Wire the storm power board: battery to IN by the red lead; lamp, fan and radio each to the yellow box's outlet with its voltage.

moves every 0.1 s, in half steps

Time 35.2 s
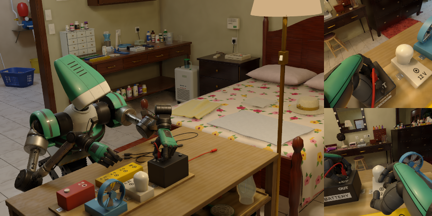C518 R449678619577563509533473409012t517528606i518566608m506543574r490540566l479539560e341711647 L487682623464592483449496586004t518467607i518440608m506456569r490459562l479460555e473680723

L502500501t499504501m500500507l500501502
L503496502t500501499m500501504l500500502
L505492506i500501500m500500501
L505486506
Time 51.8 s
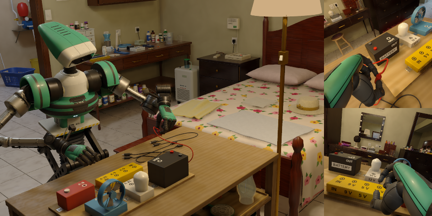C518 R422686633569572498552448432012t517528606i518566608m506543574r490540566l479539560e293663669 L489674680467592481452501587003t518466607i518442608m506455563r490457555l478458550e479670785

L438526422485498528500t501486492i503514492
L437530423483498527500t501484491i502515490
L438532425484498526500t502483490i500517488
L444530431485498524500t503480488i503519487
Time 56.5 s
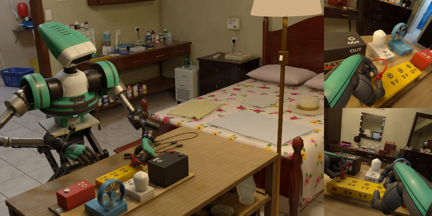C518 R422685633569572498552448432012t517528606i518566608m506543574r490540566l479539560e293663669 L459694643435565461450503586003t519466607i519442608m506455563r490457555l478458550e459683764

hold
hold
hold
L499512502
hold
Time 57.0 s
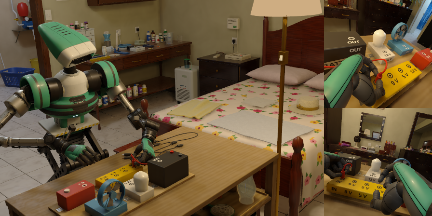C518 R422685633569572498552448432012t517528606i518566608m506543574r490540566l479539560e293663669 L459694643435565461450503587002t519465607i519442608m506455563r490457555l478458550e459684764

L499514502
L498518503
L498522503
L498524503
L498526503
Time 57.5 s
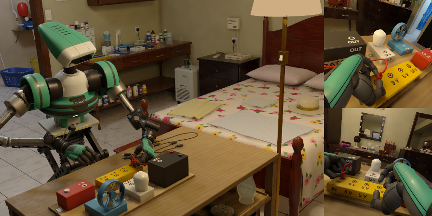C518 R421685633569572498552448432012t517528606i518566608m506543574r490540566l479539560e293663669 L459695643436565460450503586002t520465606i519441608m506455563r490457555l478458550e459684764

hold
hold
L496510502
L499506502
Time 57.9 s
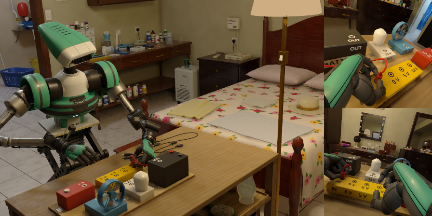C518 R422685633569572498552448432012t517528606i518566608m506543574r490540566l479539560e293663669 L459696643435565460450503586002t520465606i519441609m506455563r490457555l478458550e459684764

L499502502
L500496500
L500494500
L500492500t500481488i504519487
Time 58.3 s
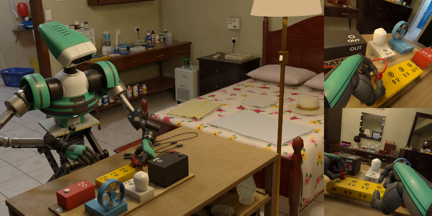C518 R422686633569572498552448432012t517528606i518566608m506543574r490540566l479539560e293663669 L460696643435566461450502587002t520465607i519442609m506455563r490457555l478458550e459684764

Lt499484491i503516490
L499492502t500482489i504518488
Lt501480487i505520486
Lt502479486
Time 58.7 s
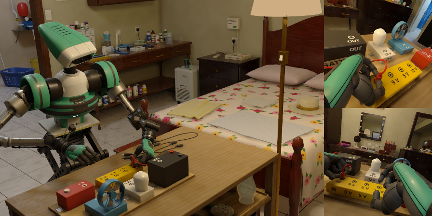C518 R422686633569572498552448432012t517528606i518566608m506543574r490540566l479539560e293663669 L459695643435566461450502587002t518465607i518441609m506455563r490457555l478458550e459684764

Li505521485
Li505520486
L500498500t501485491i503515490m500501502r500501502l500501501
L500500500t500496498i501503496m500502507r500502506l501502505
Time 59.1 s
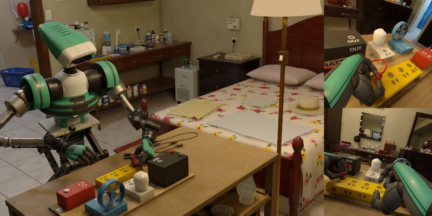C518 R422686633569572498552448432012t517528606i518566608m506543574r490540566l479539560e293663669 L459695643435566461450502587002t518465607i518442609m506455563r490457556l478458551e459684764

Lt499505500i499494498m500500508r500502509l501502508
Lt499507501i499492499m500500509r500502507l501502506
Lt499508501i498492500m500500502r500501505l500501504
Lt499504499i499497500m500500502r500500502
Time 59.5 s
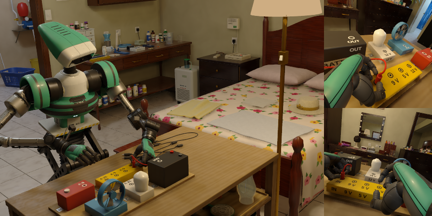C518 R422686633569572498552448432012t517528606i518566608m506543574r490540566l479539560e293663669 L459695643435565461450502587011t518472608i518434608m506456573r490460565l479461558e459684763

Lt500500499m500500502r500500501
Li500501500
L508498506
L520490514
L531476522
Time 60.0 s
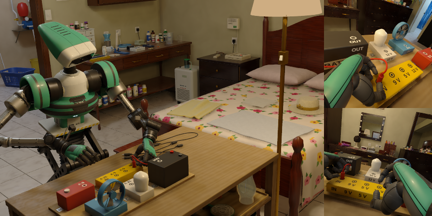C518 R422686633569572498552448432012t517528606i518566608m506543574r490540566l479539560e293663669 L461694644435566461450502587012t517472607i517434608m506456574r490460566l478461559e460683764

L536462525501500498500
L538448537502500497500
L534434549505500493500
L534426559507502490500e542474534
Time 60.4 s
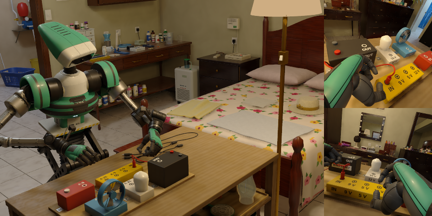C518 R422686633569572498552448432012t517528606i518566608m506543574r490540566l479539560e293663669 L469684652437568462450502586012t517472607i517434608m506456574r490460566l478461559e465681769

L533422565508502489500
L532426566508502489500
L528434564508502489500
L526442557507502490500
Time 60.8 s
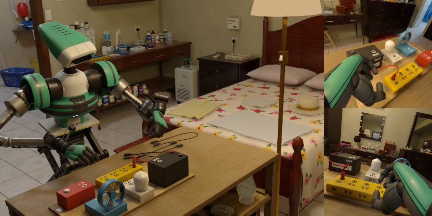C518 R422686633569572498552448432012t517528606i518566608m506543574r490540566l479539560e293663669 L475671664442574465450501587012t517472607i517434608m506456574r490460566l478461559e473675776

L520452548506502492500
L516466533505502493500
L506484516
hold
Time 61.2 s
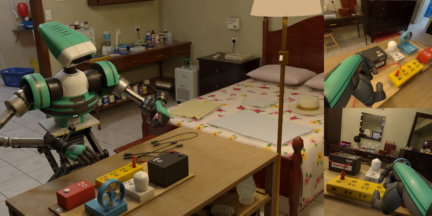C518 R422685633569572498552448432012t517528606i518566608m506543574r490540566l479539560e293663669 L479663673446578469451501587012t517472607i517434608m506456574r490460566l478461559e476671779

L500500500
hold
R500496500 L500498500
Re500504497 L500496500e505504496
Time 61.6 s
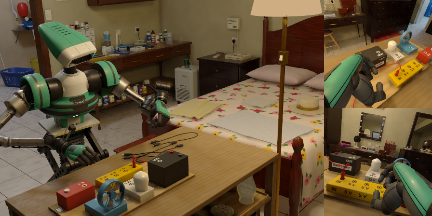C518 R422686633569572498552448432012t517528606i518566608m506543574r490540566l479539560e293663669 L479663672446578469451501587012t517472607i517434608m506456574r490460566l478461559e477671779

R500496500e497510493 Le510512493
Re496514488 L500498500e512522489
R500496500498500499500e496512485 L500496500e516526484
Re494514484 Le517528483
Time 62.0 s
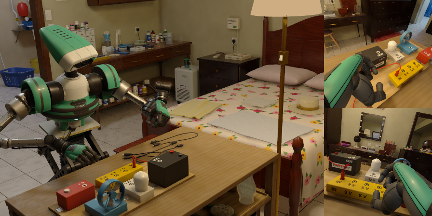C518 R422685633569572498552448432012t517528606i518566608m506543574r490540566l479539560e293666667 L479662672446578469451501587012t517472607i517434608m506456574r490460566l478461559e479675777

Re495516482 Le519530479
Re497516483 Le519530479
R498498499e497514483 L500498500e518528478
Re498512486 L500498500e517526480
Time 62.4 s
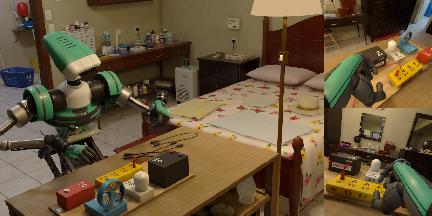C518 R422685633569572497552448432012t517528606i518566608m506543574r490540566l479539560e292669664 L479663672446578469451501587012t517472607i517434608m506456574r490460566l478461559e483681773

R500500500e499512487 L500500500e513522485
Re500508493 L500500500e508516489
R500498500500500500500 Le505508493
hold
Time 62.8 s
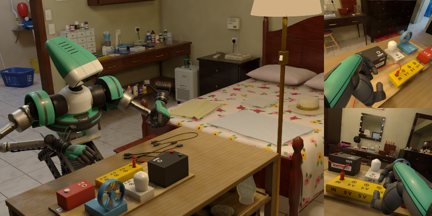C518 R422685633569572497552448432012t517528606i518566608m506543574r490540566l479539560e292671662 L479662672446578469451501587012t517472607i517434608m506456574r490460566l478461559e485685770

hold
hold
hold
R505494496507504500500 L509510511
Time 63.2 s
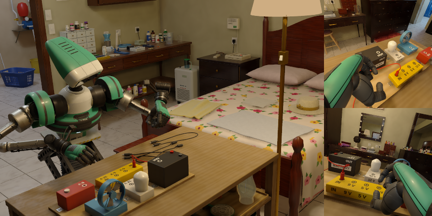C518 R422685633569572498552448432012t517528606i518566608m506543574r490540566l479539560e292671662 L479663672446578469451501587012t517472607i517434608m506456574r490460566l478461559e485685770

R509484494513506502500 L521520522501500498500
R514482490522508503500 L531538529502500497500
R516484487527510504500 L534554531502500497500
R519486484531512505500 L536570535502500497500
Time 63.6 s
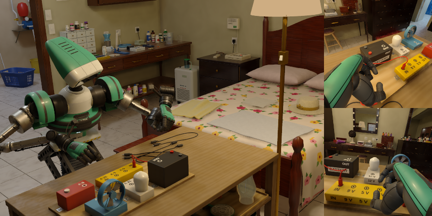C518 R425682630568574505548461421012t517528606i518566608m506543574r490540566l479539560e297673659 L485672679448580470451501587012t517472607i517434608m506456574r490460566l478461559e485688777

R522486483533512506500 L536576535503500495500
R522488483533512506500 L533582536
R522488483534514504500 L531582532503500495500
R522490483535514505500 L525578527
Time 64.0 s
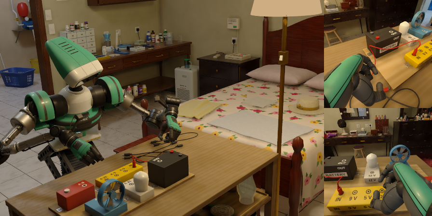C518 R429679627566573517540484410012t517528606i518566608m506543574r490540566l479539560e307677655 L492688686450582472451500587012t517472607i517434608m506456574r490460566l478461559e482694788

R523490482534514507500 L519568521502500497500
R523492482533514506500 L510560514
R523492482534514504500 L503548507
R523494482534514504500 L499528502
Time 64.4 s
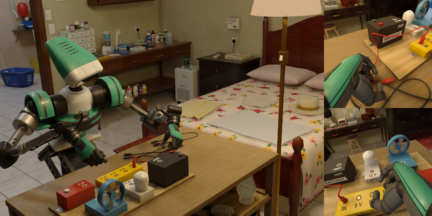C518 R433678624565571527532506406012t517528606i518566608m506543574r490540566l479539560e318678651 L494699688451582472451500587012t517472607i517434608m506456574r490460566l478461559e478697794

R523494482533514506500
R523494482533514506500
R521494481534514504500
R520496482534512504500
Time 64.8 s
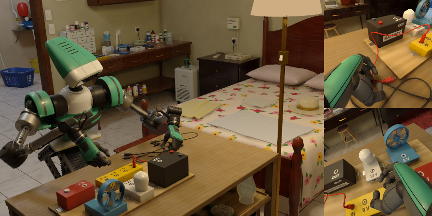C518 R439677620566564538521533408012t517528606i518566608m506543574r490540566l479539560e328678649 L494701688451582472451500587012t517472607i517434608m506456574r490460566l478461559e478697795

R522496483534512507500
R523496482534514507500
R523496482533514506500
R522498483534514504500 L499500502
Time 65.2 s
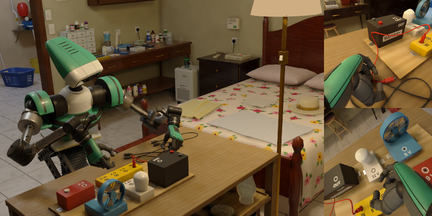C518 R443676616568557547511555417012t517528606i518566608m506543574r490540566l479539560e339675647 L494701688451582472451500587012t517472607i517434608m506456574r490460566l478461559e478697795

R522498483534514504500
R520498482533514506500
R522498483533514506500
R522500483533514506500 L500500500
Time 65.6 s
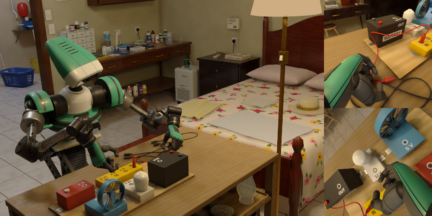C518 R448675613571547553501574433012t517528606i518566608m506543574r490540566l479539560e348671647 L494701688451582472451500587012t517472607i517434608m506456574r490460566l478461559e478697795

R520502485534514504500
R519504484534514504500
R519506484533514506500
R516506487528512505500
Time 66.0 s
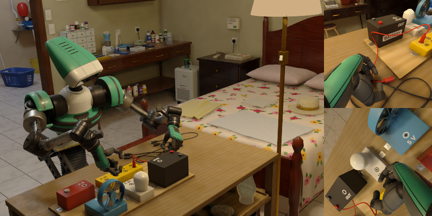C518 R452676610575536556492588453012t517528606i518566608m506543574r490540566l479539560e357666648 L494701688451582472451500587012t517472607i517434608m506456574r490460566l478461559e478697795

R514508490524510505500
R511510491519508504500
R509512494515506503500
R505510496
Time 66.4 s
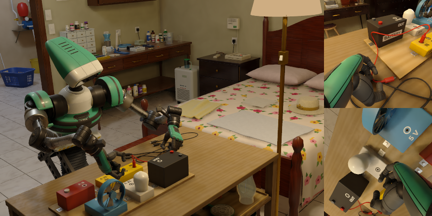C518 R455678608577531556488593466012t517528606i518566608m506543574r490540566l479539560e363662649 L494701688451582472451500587012t517472607i517434608m506456574r490460566l478461559e478697795

hold
hold
hold
L487506494501502498500
L476514485502502497500
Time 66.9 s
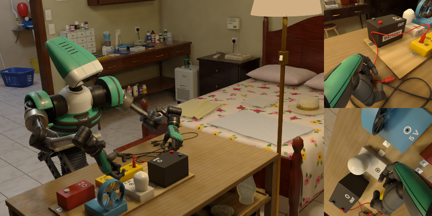C518 R455678608577531556488593466012t517528606i518566608m506543574r490540566l479539560e364662649 L493701688451583473452500587012t517472607i517434608m506456574r490460566l478461559e478698794

L471518482503502495500
L474518484503502495500
R499498502 L481520489
L489520495
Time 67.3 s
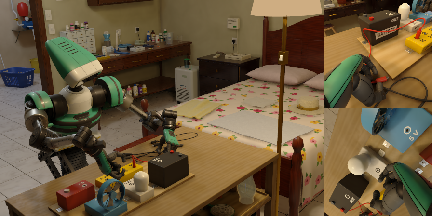C518 R455678608577531556488593466012t517528606i518566608m506543574r490540566l479539560e364662649 L488705685453585475453500588012t517472607i517434608m506456574r490460566l478461559e477699793

L496518499
L498514499
L500512500
L500510500
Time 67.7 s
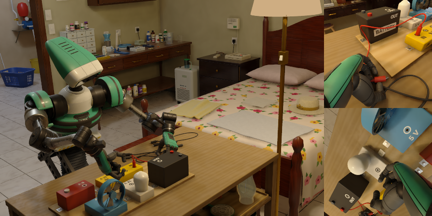C518 R455678608577531556488593466012t517528606i518566608m506543574r490540566l479539560e364662649 L488708684453585475453500588012t518472607i517434608m506456574r490460566l478461559e476700793

L500510500r500500501
L500510500
hold
hold
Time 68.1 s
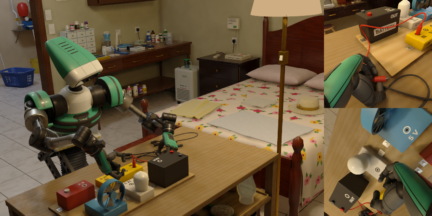C518 R454678608577531556488593466012t517528606i518566608m506543574r490540566l479539560e364662649 L488709684454585475453500588011t518472606i517434608m506456574r490460566l478461559e476700793

Lm500501500
Lt499500500
hold
hold
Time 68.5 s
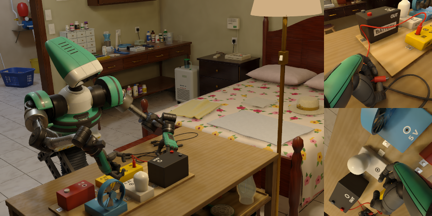C518 R454678608577531556488593466012t517528606i518566608m506543574r490540566l479539560e364662649 L488709684454585475453500588011t518472606i517434608m506457574r490460566l478461559e476700793

Lm499500500
Lt498501500
hold
hold
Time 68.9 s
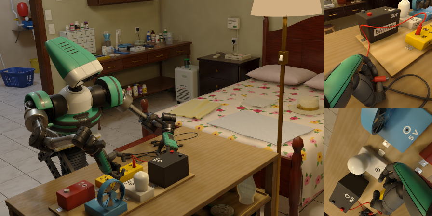C518 R454678608577531556488593466012t517528606i518566608m506543574r490540566l479539560e364662649 L488709684454585475453500588012t518472606i517434608m506457574r490460566l478461559e476700793

L500508500500510503500m500499501r499499502
L498510499502520504500t498500501
L498510499503526502500
L498510499503526502500
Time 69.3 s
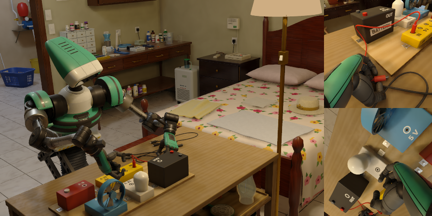C518 R454678608577531556488593465012t517528606i518566608m506543574r490540566l479539560e364662649 L487709685451585479460500592011t518472606i517434608m506456574r489460566l478461559e477699791

Lm501500501r500499501
L501508498502506504500
Ll501500501
Lr501499501
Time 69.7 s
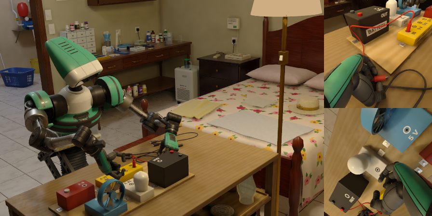C518 R454678608577531556488593466012t517528606i518566608m506543574r490540566l479539560e364662649 L487709685449585485469499595011t518471606i517434608m507457574r490460566l479461559e478698789

hold
hold
L500502500t499498500i500503500r500500501
L500496500t500496500i501505500
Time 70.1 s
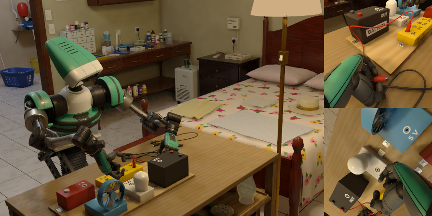C518 R454678608577531556488593466012t517528606i518566608m506543574r490540566l479539560e364662649 L487709685449585485469499595011t517471606i517434608m507457574r490459566l479461560e478698789

Li501505500
L500498500t501497500i501505500r499500500
Li500505500
Lt500498500i500505500
